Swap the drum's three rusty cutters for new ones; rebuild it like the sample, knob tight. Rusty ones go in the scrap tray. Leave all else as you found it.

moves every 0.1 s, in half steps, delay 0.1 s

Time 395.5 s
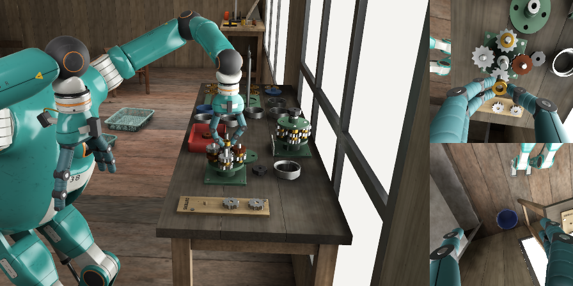C524 R440594422500600500533500594126t500425646i512574647m488574647e378557385 L511620532500600500600500508016t500516645i512483646m488483646e482547600

hold
L500506498
L498512498
L498520498
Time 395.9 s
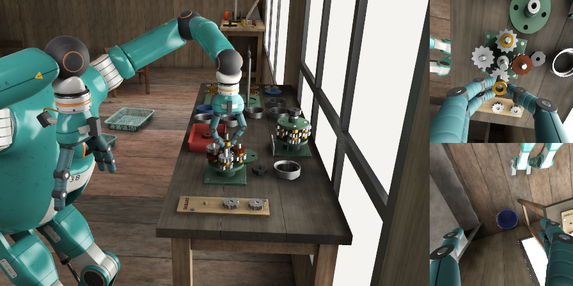C524 R440594422500600500533500594126t500425646i512574647m488574647e378557385 L511620532500600500600500508016t500516645i512483646m488483646e482548600

L500528500
L500526502500498500500
L500520500
L500518500
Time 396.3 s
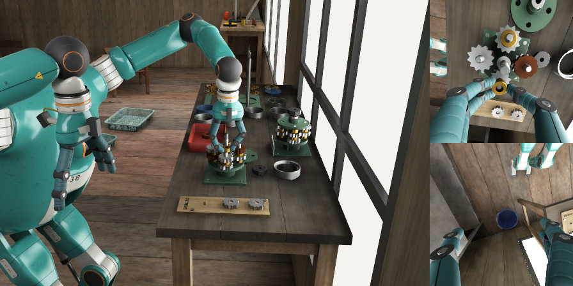C524 R440594422500600500533500594126t500425646i512574647m488574647e378557385 L511626532500600500600500508016t500516645i512483646m488483646e483550599

L500516500
L500510500
hold
hold
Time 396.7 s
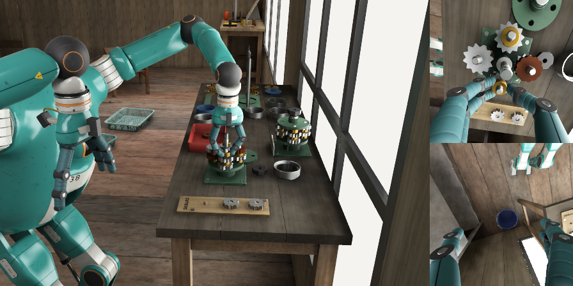C524 R440594421500600500533500594126t500425646i512574647m488574647e378557385 L511629532500600500600500508016t500516645i512483646m488483646e484551599

hold
Lt500495499i500504499m500504499
Lt500499500i500501500m500501500
Lt500501500i500498500m500498500
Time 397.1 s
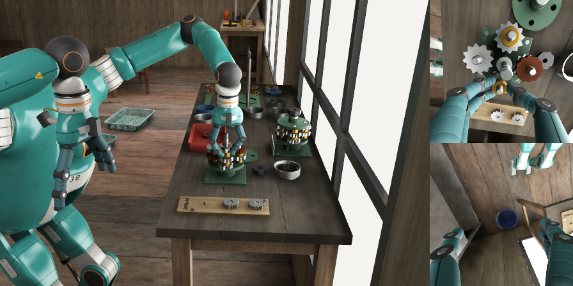C524 R440594422500600500533500594126t500425646i512574647m488574647e378557385 L511629532500600500600500508016t500516645i512483646m488483646e484551599

L500498500t500502500i500497500m500497500
Lt500504500i500496500m500496500
L500496500t500509500i500492500m500492500
L500482500t500517500i500484500m500484500
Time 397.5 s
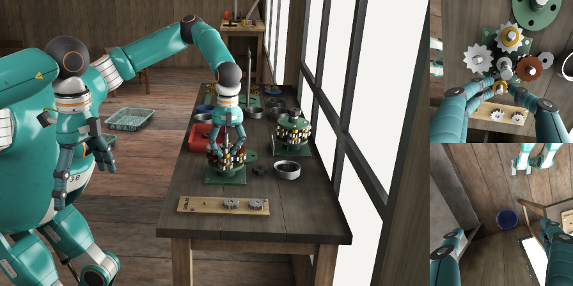C524 R440594422500600500533500594126t500425646i512574647m488574647e378557385 L511629532500600500600500508023t500520645i512479646m488479646e483551599

L500466500t500517500i500484500m500484500
L500454500t500512500
L500448500500498500500t500506500
L495446503500486500500
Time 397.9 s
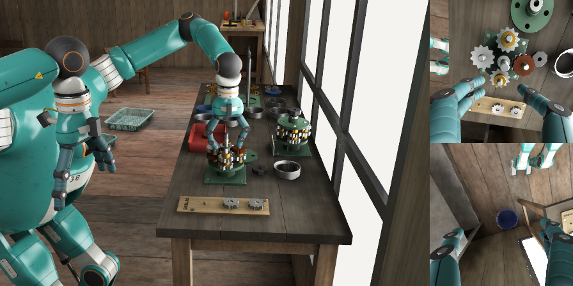C524 R440594422500600500533500594126t500425646i512574647m488574647e378557385 L511621532500600500600500508056t500537645i512463646m488464646e482549600

L492450509500470500500e484476507
L484458517500444500500t500501500e478474516
L479468524500420500500e477480524
L476484528500410502500e478486528
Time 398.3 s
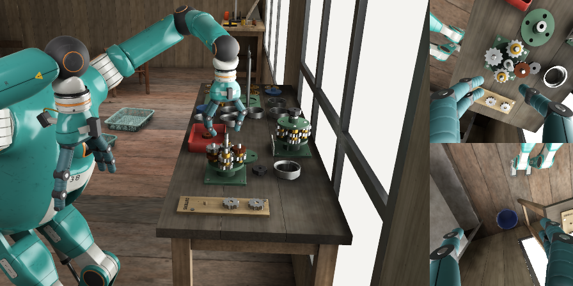C524 R440594421500600500533500594126t500425646i512574647m488574647e378557385 L508610535501600500592500539059t500539645i512462646m488462646e479544602

L476496528500408502500
L474512528500408500500
L474528528500412500500
L482544519500434500500
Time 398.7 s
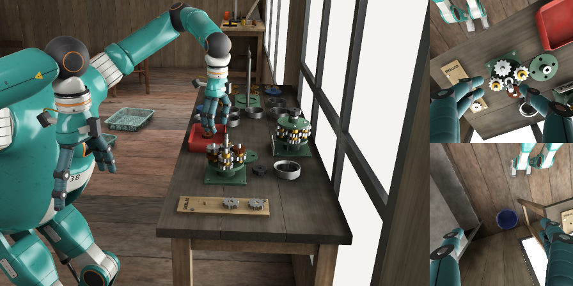C524 R440594421500600500533500594126t500425646i512574647m488574647e378557385 L503611541501600500546500589059t500539645i512462646m488462646e474542609

L489556512500458502500e501508504
L497562506500480502500
L498560502500494500500
L500548500
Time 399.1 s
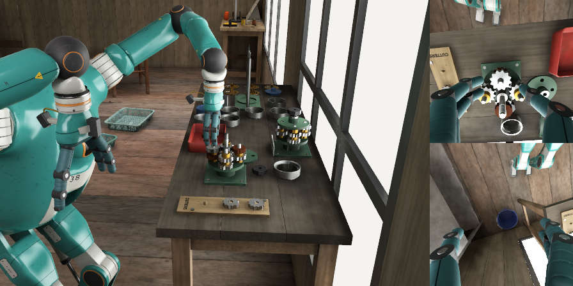C524 R440594421500600500533500594126t500425646i512574647m488574647e378557385 L501623543500600500520500598059t500539645i512462646m488462646e474544611

L500532500
L500516500
hold
L500500500
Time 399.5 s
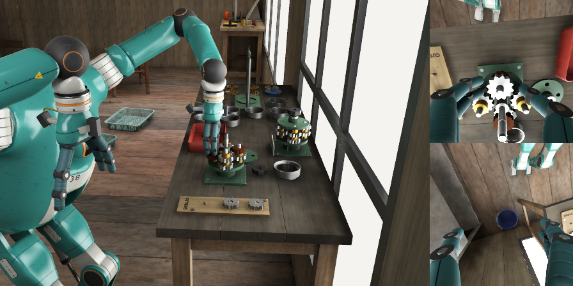C524 R440594421500600500533500594126t500425646i512574647m488574647e378557385 L501629543500600500520500598059t500539645i512462646m488462646e476547610

hold
Lt500496500i500504500m500504500
Lt500488500i500512500m500512500
L502502500t500488500i500512500m500512500
Lt500488500i500512500m500512500
Lt500495499i500504499m500504499
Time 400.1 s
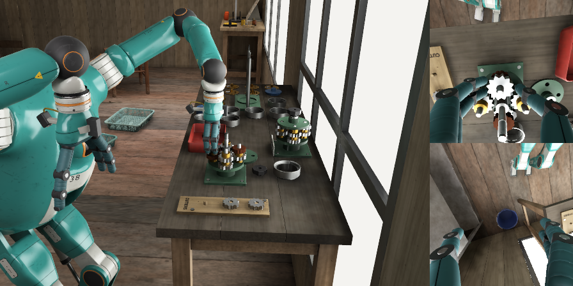C524 R440594422500600500533500594126t500425646i512574647m488574647e378557385 L501629543500600500520500598042t500530646i512471647m488471647e476547610

Lt500491497i500507498m500506498
Lt500483494i500513496m500511496
L500498500t500488496i500509498m500508498
L500486500t500487496i500512497m500510498
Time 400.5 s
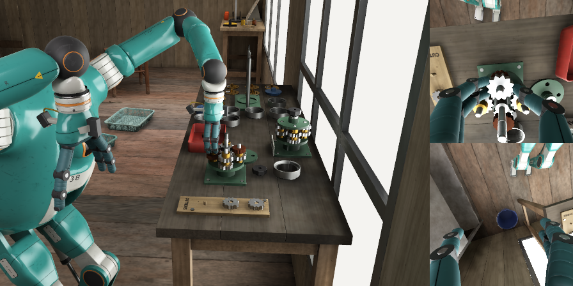C524 R440594422500600500533500594126t500425646i512574647m488574647e378557385 L501630543500600500520500598035t500526645i512473646m488475646e476547610

L500468500
L500430500
L502402500502498500500
L518412500502492500500e487472495
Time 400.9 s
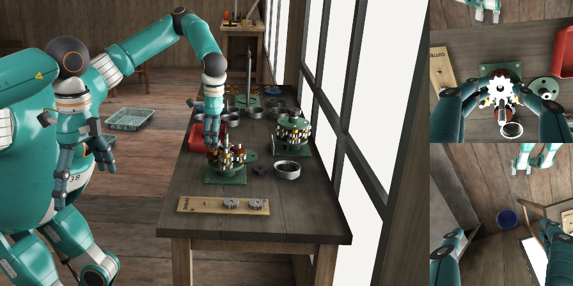C524 R440594421500600500533500594126t500425646i512574647m488574647e378557385 L501622543500600500520500598035t500526645i512473646m488475646e474545611

L539442497500484500500t500485496i500513497m500511497e497478483
L564476494500474500500t500483494i500515496m500513496
L578500495500468500500t500481494i500516496m500514496
L570522497500472500500
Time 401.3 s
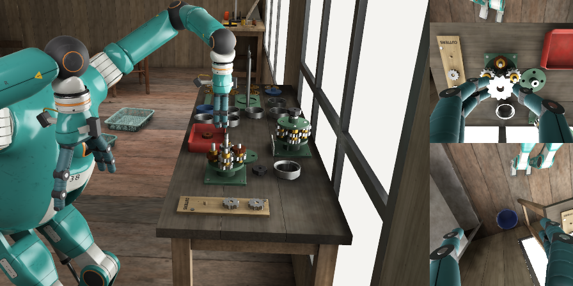C524 R440594422500600500533500594126t500425646i512574647m488574647e378557385 L509608543500600500508500600034t500526645i512473646m488475646e474541608

L549534497500480500500
L527544499500490498500
L508548500
L500534500
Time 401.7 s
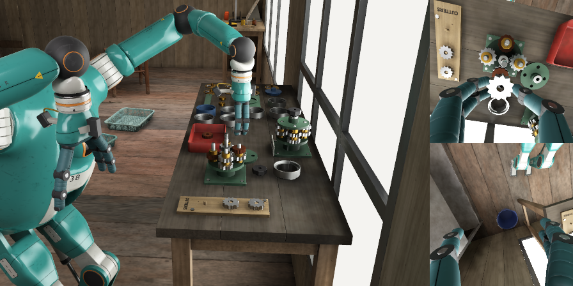C524 R440594421500600500533500594126t500425646i512574647m488574647e378557385 L521615542500600500492500600034t500526645i512473646m488475646e479544603

L498516500500500500500
L498506500
hold
hold
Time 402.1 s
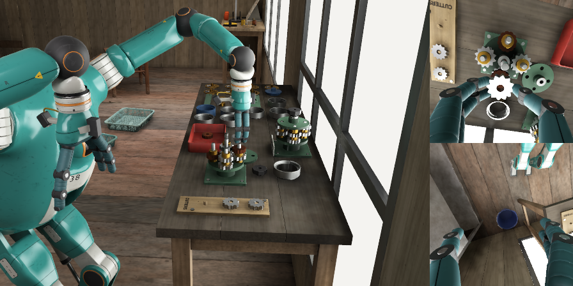C524 R440594422500600500533500594126t500425646i512574647m488574647e378557385 L521620542500600500492500600034t500526645i512473646m488475646e480545602

L500498500
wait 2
L502504500
L502512500
L500520498
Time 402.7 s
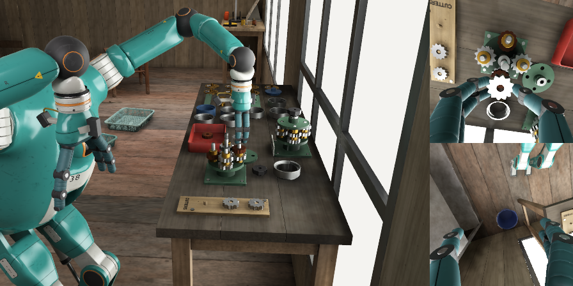C524 R440594422500600500533500594126t500425646i512574647m488574647e378557385 L521621542500600500492500600034t500526645i512473646m488475646e480546602

L500522498
L500520500
L500514500
L500506500
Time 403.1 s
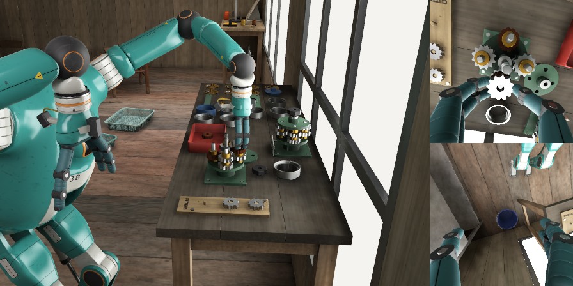C524 R440594421500600500533500594126t500425646i512574647m488574647e378557385 L521625542500600500492500600034t500526645i512473646m488475646e481547602

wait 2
Lt500491497i500508498m500507498
Lt500499500i500501500m500501500
Lt500501500i500499500m500499500
Lt500502500i500497500m500497500
Lt500503500i500496500m500496500
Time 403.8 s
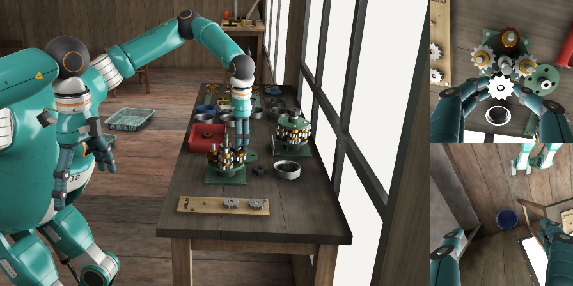C524 R440594422500600500533500594126t500425646i512574647m488574647e378557385 L521626542500600500492500600038t500528645i512472647m488474646e481547602

L500496500t500506500i500494500m500494500
L500482500i500496500
L496466501t500504500m500496500e489484504
L479466502498506500500e484480511
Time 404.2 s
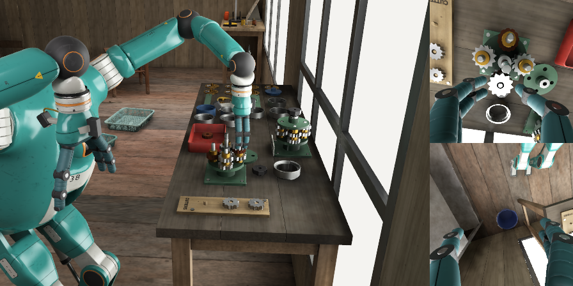C524 R440594422500600500533500594126t500425646i512574647m488574647e378557385 L521623542500600500492500600048t500533645i512467647m488468646e481547602

L459474502500516500500e482486521
L436484504500526500500
L424496505500532500500
L430508505500530500500
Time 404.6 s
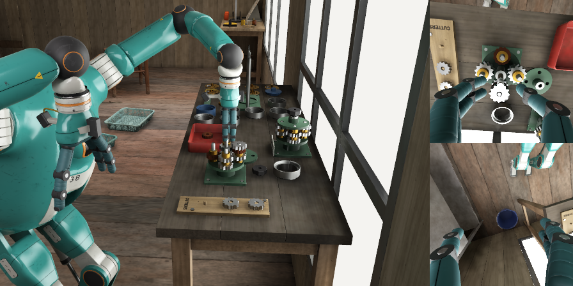C524 R440594421500600500533500594126t500425646i512574647m488574647e378557385 L510618543500600500506500600050t500534645i512467647m488467646e476544606

L448524504500522502500
L473544501500510502500
L492556500
L500548500
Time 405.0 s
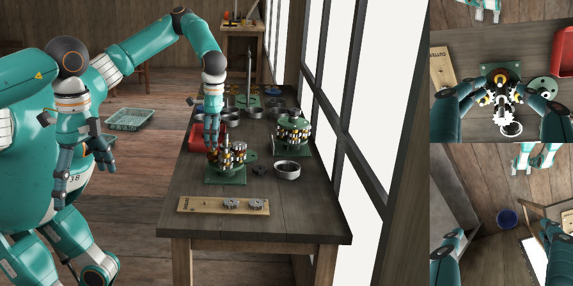C524 R440594422500600500534500594126t500425646i512574647m488574647e378557385 L501625544500600500520500598050t500534645i512467647m488467646e475545611

L500534500e508504491
L500516500500502500500
hold
hold
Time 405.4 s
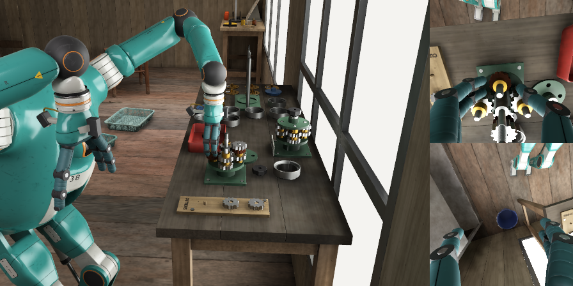C524 R440594421500600500534500594126t500425646i512574647m488574647e378557385 L501631544500600500520500598050t500534645i512467647m488467646e477547610

L500500500
Lt500496500i500504500m500504500
L500500500500498500500t500488500i500512500m500512500
L500502500t500488500i500512500
Lt500489500i500511500m500511500
Lt500497499i500503499m500502499
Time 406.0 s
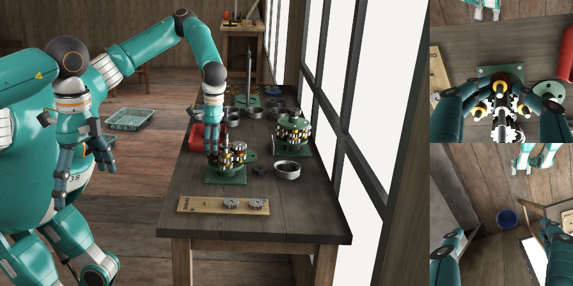C524 R440594422500600500533500594126t500425646i512574647m488574647e378557385 L501631544500600500520500598032t500525645i512475647m488475646e477547610

Lt500498500i500503500m500502500
Lt500498500i500502500m500501500
L500504500t500496499i500504499m500503500
L500508500t500499500i500501500m500500501
Lt500497499i500503499m500502499
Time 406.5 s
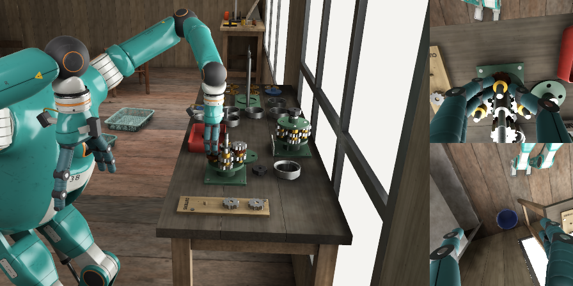C524 R440594422500600500533500594126t500425646i512574647m488574647e378557385 L501632543500600500520500598021t500519645i512481646m488480646e477547609

hold
Lt500497499
Lm500501500
Lt500496499i500504499m500502500
Lt500493497i500507498m500505499
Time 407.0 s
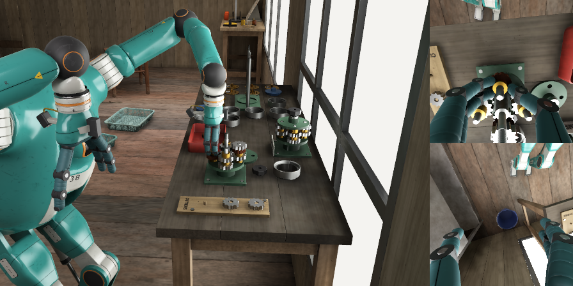C524 R440594421500600500533500594126t500425646i512574647m488574647e378557385 L501632543500600500520500598019t500518645i512482646m488482645e477547609

Lt500490497i500509498m500506499
Lm500506498
L500502500
Lt500491497i500509497m500507498
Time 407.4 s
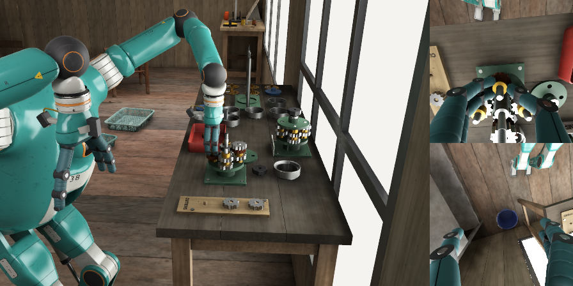C524 R440594421500600500533500594126t500425646i512574647m488574647e378557385 L501632543500600500520500598016t500517644i512483646m488483646e477547609

hold
L500500500
L500490500
L500474500
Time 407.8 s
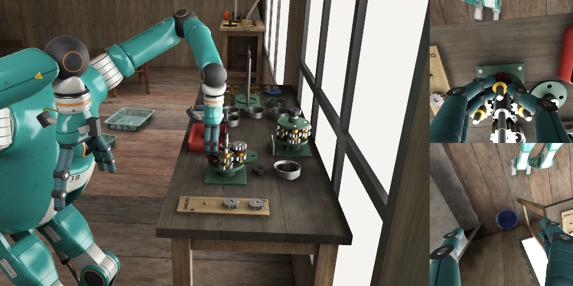C524 R440594421500600500533500594126t500425646i512574647m488574647e378557385 L501632544500600500519500598016t500517645i512483646m488484646e477547609

L500450500
L502432500
L505422497500512500500
L508424491500530500500
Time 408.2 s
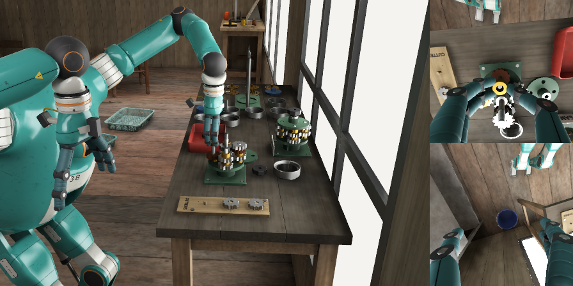C524 R440594422500600500533500594126t500425646i512574647m488574647e378557385 L501622544500600500520500598016t500517645i512483646m488484646e475545611

L516440483502556500500e500480482
L523460476502580500500e510486471
L526480472500590500500e516498471
L526498472500594500500e520506471
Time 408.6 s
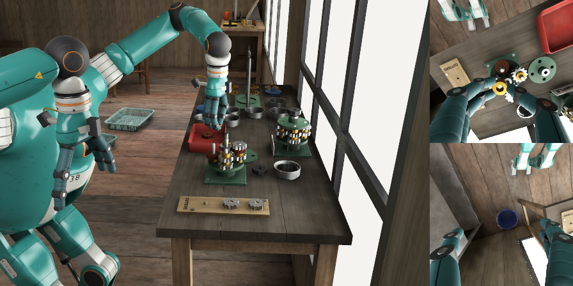C524 R440594421500600500534500594126t500425646i512574647m488574647e378557385 L504609540500600500556500583016t500517645i512483646m488484646e474542608

L524516472500594500500e522512472
L523530474500590500500
L518546481500566498500
L513552488500540498500
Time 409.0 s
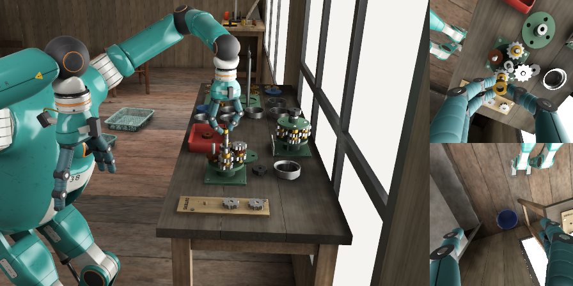C524 R440594421500600500533500594126t500425646i512574647m488574647e378557385 L509612534499600500596501527016t500517645i512483646m488484646e479544602

L505538495500520500500
L500518498
hold
hold
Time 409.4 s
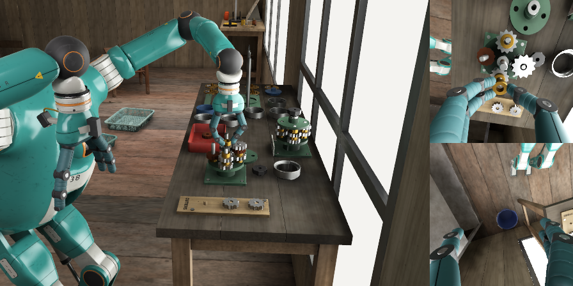C524 R440594422500600500533500594126t500425646i512574647m488574647e378557385 L511620532500600500600500508016t500517645i512483646m488484646e482548600

hold
L500506500
L498512500498502500500
L498520500
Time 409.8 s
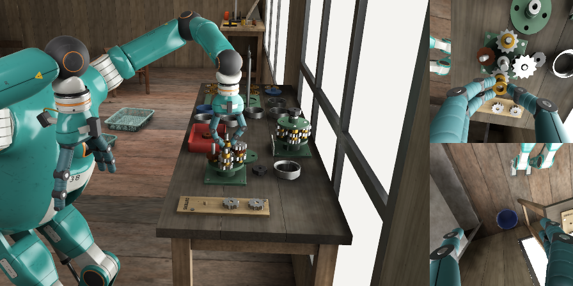C524 R440594422500600500533500594126t500425646i512574647m488574647e378557385 L511621532500600500600500508016t500517645i512483646m488484646e482548600

L498524500
L498522500
L500514500
L500508500
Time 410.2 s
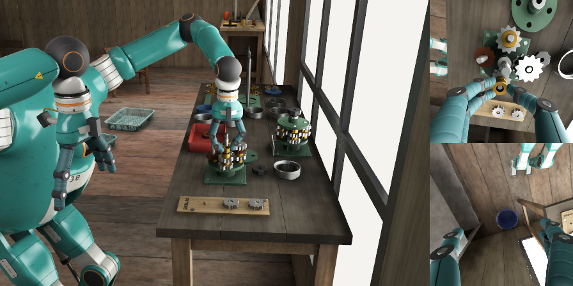C524 R440594421500600500533500594126t500425646i512574647m488574647e378557385 L511625532500600499600500508016t500517645i512483646m488484646e483550600

hold
hold
hold
Lt500495499i500504499m500504499
L500498500500498500500t500501500i500501500m500501500
